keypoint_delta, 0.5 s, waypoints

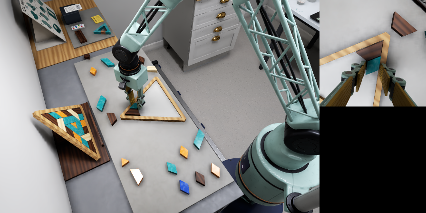R -129 871 646, 0 100 0, -84 0 54, 39. Base. Camera 926, -1 81 58, 100 1 0

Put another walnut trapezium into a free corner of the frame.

R488470494508500504494500497 B500500500
